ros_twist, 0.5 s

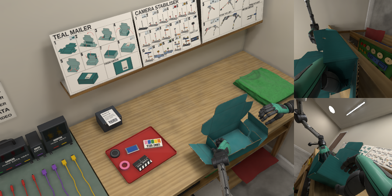R 478 -198 937, 22 71 -67, 20 64 75, 45, tips 15 17 124, 21 77 126, 4 77 125, -12 77 122, -28 79 109. L 526 114 868, 78 -10 -62, 13 99 0, 0, tips 15 -36 125, 21 -50 125, 4 -50 125, -13 -49 122, -28 -60 109. Base. Camera -29 888 2019, 63 -40 -66, -55 -83 -2

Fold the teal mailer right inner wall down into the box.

right_twist: {linear: {x: 0.022, y: 0.118, z: -0.002}, angular: {x: 0.08, y: -0.01, z: 0.23}}
right_gripper: {position: 0.045}
right_thumb: {thumb_x: 0.000, thumb_y: 0.000, thumb_z: 0.000}
right_index: {index_x: 0.000, index_y: 0.000, index_z: 0.000}
right_middle: {middle_x: 0.000, middle_y: 0.000, middle_z: 0.000}
right_ring: {ring_x: 0.000, ring_y: 0.000, ring_z: 0.000}
right_little: {little_x: 0.000, little_y: 0.000, little_z: 0.000}
left_twist: {linear: {x: 0.000, y: 0.000, z: 0.000}, angular: {x: 0.00, y: 0.00, z: 0.00}}
left_gripper: {position: 0.000}
left_thumb: {thumb_x: 0.000, thumb_y: 0.000, thumb_z: 0.000}
left_index: {index_x: 0.000, index_y: 0.000, index_z: 0.000}
left_middle: {middle_x: 0.000, middle_y: 0.000, middle_z: 0.000}
left_ring: {ring_x: 0.000, ring_y: 0.000, ring_z: 0.000}
left_little: {little_x: 0.000, little_y: 0.000, little_z: 0.000}
cmd_vel: {linear: {x: 0.000, y: 0.000}, angular: {z: 0.000}}
